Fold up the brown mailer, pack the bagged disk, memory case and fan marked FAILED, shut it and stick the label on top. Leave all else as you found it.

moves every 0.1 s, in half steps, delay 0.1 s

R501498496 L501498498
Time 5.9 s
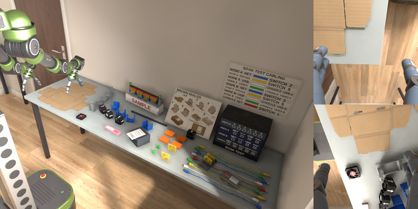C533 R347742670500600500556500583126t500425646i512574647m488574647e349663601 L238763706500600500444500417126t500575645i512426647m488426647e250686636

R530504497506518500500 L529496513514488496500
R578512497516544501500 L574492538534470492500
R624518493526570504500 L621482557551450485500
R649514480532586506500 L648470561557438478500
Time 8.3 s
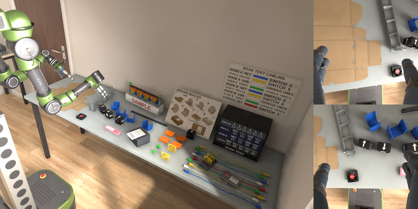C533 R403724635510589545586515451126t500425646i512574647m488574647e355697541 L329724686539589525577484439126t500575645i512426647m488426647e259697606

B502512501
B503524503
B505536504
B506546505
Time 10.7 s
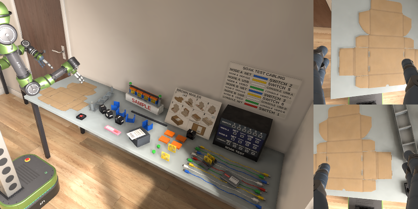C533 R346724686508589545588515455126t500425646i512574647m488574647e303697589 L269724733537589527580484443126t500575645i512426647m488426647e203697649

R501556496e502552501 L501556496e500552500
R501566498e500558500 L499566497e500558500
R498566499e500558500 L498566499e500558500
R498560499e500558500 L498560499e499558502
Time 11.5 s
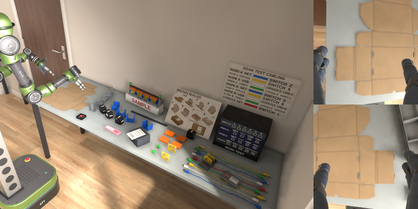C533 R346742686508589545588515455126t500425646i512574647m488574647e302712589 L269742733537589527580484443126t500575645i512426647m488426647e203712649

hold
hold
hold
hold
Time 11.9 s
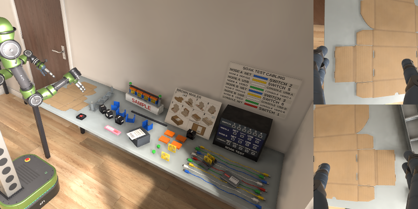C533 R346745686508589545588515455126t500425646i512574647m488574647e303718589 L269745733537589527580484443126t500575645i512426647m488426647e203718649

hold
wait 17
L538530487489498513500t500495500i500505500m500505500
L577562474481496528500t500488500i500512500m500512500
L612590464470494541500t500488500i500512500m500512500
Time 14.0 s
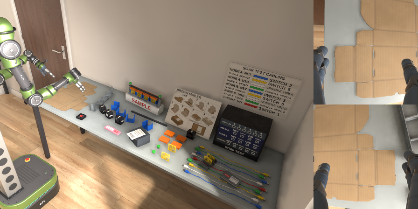C533 R346745686508589545588515455126t500425646i512574647m488574647e303718589 L271747732535590526581485443126t500572646i512429647m488429647e205718651

L626602460464494547500t500489500i500511500m500511500
L626606458464494549500t500489500i500511500m500511500
R491500495499502502500t500504500i500496500m500496500 L619608460467494546500t500489500i500511500m500511500
R451508474497510510500t500512500i500488500m500488500 L590612467477496533500t500489500i500511500m500511500
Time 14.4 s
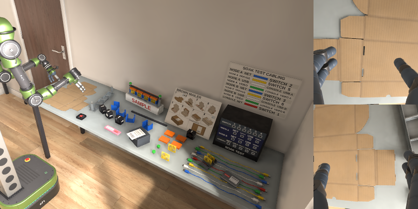C533 R346745686508589545588515455126t500425646i512574647m488574647e303718589 L287761727514598511585494447100t500559646i512442647m488442647e215714659

R403518449492522518500 L556610476t500494500i500503500m500503500
R363526428489534528500t500511499i500489499m500489499 L524594484t500492500i500506500m500506500
R345530418487542536500t500511499i500489499m500489499 L505570491t500498500i500503500m500503500
R341540419485546541500t500511500i500489500m500489500 L497552495500500500500t500497500i500504500m500504500
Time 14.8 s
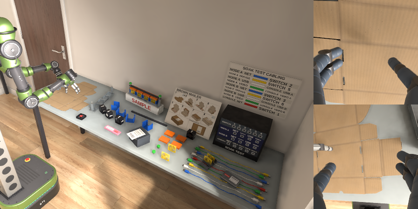C533 R333748679504591541580521444103t500439646i512559647m488559647e292720576 L299780723499600501586502449078t500547646i512452647m488452647e228707668

R346554422484550545500t500512500i500488500m500488500 L496544492t500490499i500507500m500507500
R355574429483552547500t500513497i500487496m500487496 L488532479t500478497i500516499m500516499
R362592438483552547500t500512493i500488493m500488493 L475532461t500475496i500519498m500519498
R369606444484550545500t500513487i500486486m500487486 L463532444t500485498i500513499m500514499
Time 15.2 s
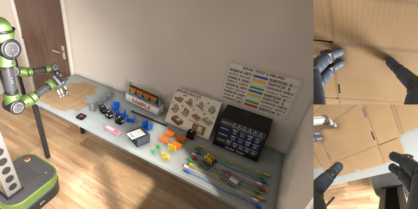C533 R311755668494594534560531426077t500452645i512546646m488546646e283718562 L299783722500600501586501449071t500543645i512456647m488454647e228707668

R371612449485548541500t500512487i500488488m500488488 L456530434497500501500t500502501i500501500m500504500
R380608450487540536500t500505498i500499500m500499500 L454528427t500513503i500493502m500496502
R393598454489534528500t500510497i500495499m500494499 L451528424t500515503i500491502m500493502
R427568466494522519500t500502498i500500499m500500499 L451528424i500491502m500492502
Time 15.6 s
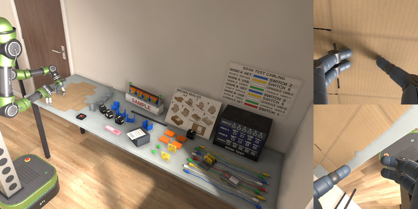C533 R291772660480594529531534411048t500467633i512532634m488532634e282714546 L295784715500600502586502449045t500529643i512467645m488466645e223712661

R460538481t500507496i500493496m500493496 L452528426t500512502i500492501
Rt500513493i500490495m500490495 L461530444i500493501
Rt500499498i500499497m500499497 L472530462m500495501
Rt500495500 Lt500506501i500496501
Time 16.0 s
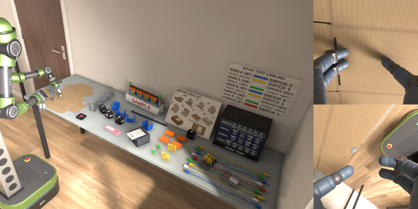C533 R281781656475593529519534408030t500478628i512525631m488525631e286713541 L290783706500600502586501449061t500539644i512461646m488461645e215716652

Ri500505500m500505500 Li500496501m500496501
hold
hold
L492516491
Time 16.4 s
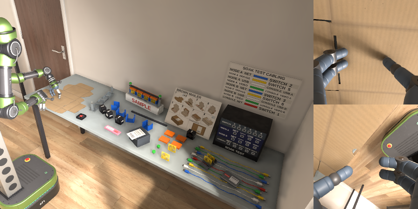C533 R281781656475592529519534408041t500470630i512529630m488529630e286713541 L289783705500600502586501449062t500539644i512460646m488461645e215716652

L498504499
L504490508t500505501m500496501
L508478515
L518478531500498500500
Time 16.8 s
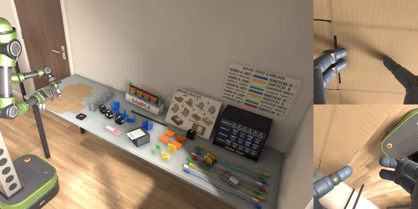C533 R281781656475593529519534408041t500470630i512529630m488529630e286713541 L290783706499600501586501449069t500543645i512458647m488457646e216716653

L522486538500496500500t500502500i500498500m500498500
L519504533
L511514518500496500500t500501500m500499500
L504512508
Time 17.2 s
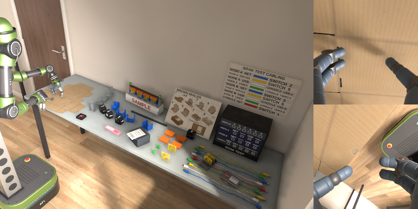C533 R281781656475593529519534408041t500470630i512529630m488529630e286713541 L293782711499600500587501450072t500545645i512456647m488456646e219714656

hold
hold
hold
R501500498 L497516497
R501500496500498500500 L496530492
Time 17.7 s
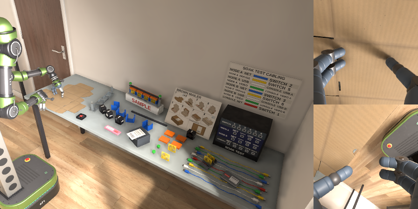C533 R281781656475593529519534408041t500470630i512529630m488529630e286713541 L293783711499600500587501451072t500545645i512456647m488456646e220714657

R504500495 L488532479
R504502495 L478532464
R507502498500498500500 L468530448t500502501
R505502497 L462530440
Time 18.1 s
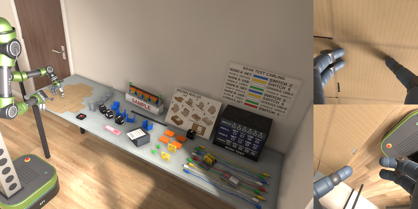C533 R282780655475592529520534408042t500470630i512529630m488529630e285713541 L293783710500600502587501451072t500544645i512455646m488455646e219714656

R503500497500498500500 L466530447m500500501
Li500501501
Lm500500502
Lt500502502
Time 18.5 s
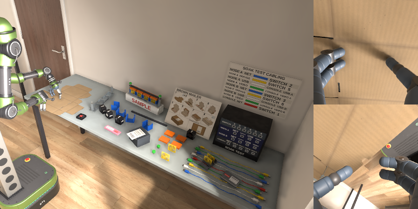C533 R282781655475592529521534408042t500470630i512529630m488529630e285713541 L290783704501600502587500451072t500545645i512456646m488456646e214716651

Li500500501
hold
R500502500 Lt500502501
R500510492500498500500 Lm500499501
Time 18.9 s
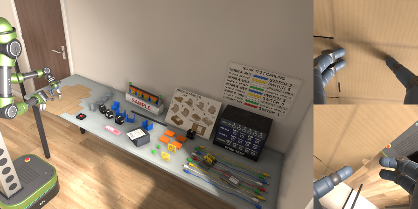C533 R282781655475592528521534408042t500470630i512529630m488529630e284713541 L290783704501600502587500451072t500545646i512456647m488456646e214716651

R498524485
R498542485498498499500 Lt500502500i500499500
R500554494
R506546508
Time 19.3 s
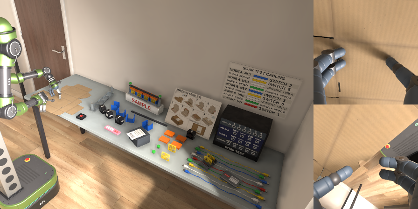C533 R282784653475593528522534408042t500470630i512529630m488529630e284713541 L290783704501600502587500451072t500545646i512456647m488456646e214716651

R512530521 Lm500498501
R516512528 Lm500498502
R516500530
R512486523
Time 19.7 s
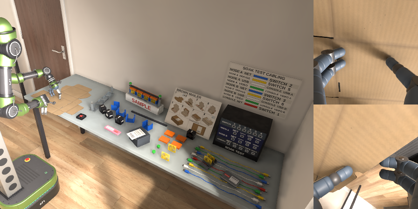C533 R284789656475593528522533408041t500470629i512529630m488529630e284715546 L290783704500600502587500451072t500545645i512456647m488456646e214716651

R507472513
R503456509 Li500499500
R503448509
R508444515 Lm500497501
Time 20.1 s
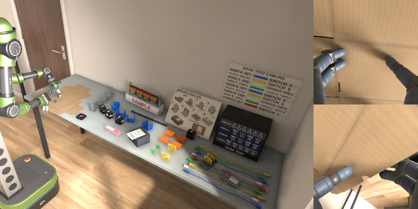C533 R285786658475593528522533408043t500470630i512531631m488529630e284715546 L290783704500600502587501451072t500545645i512456647m488456646e214716651

R512444523i500497499m500499500
R518446531t500502499i500499499 L486532485
R520448536t500506498i500495498m500496499 Lm500497502
R525456539t500512494i500489496m500492497 L485532483
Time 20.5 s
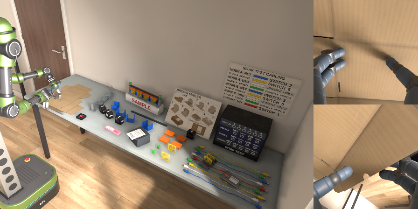C533 R286779661474593528522533408043t500470629i512534633m488528630e284715547 L290783704500600502587501451072t500545645i512456647m488456646e214716651

R529464541t500513493i500486495m500490496
R532476544t500514493i500484494m500489496 Lm500496502
R534484546t500508496m500493497 Lt500502501
R533494548t500503499i500490496m500496499
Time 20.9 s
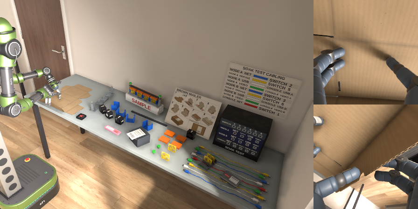C533 R290773666474593528522533408021t500484622i512527631m488519627e284717553 L289783703500600502587501451074t500546645i512455647m488454647e214716650

R533504548t500498502i500494498m500500501 Lm500501501
R531512548t500504501i500489496m500494500 Lm500502501
R530518545 Lt500501500m500503501
R524522537t500506500i500490497m500494500
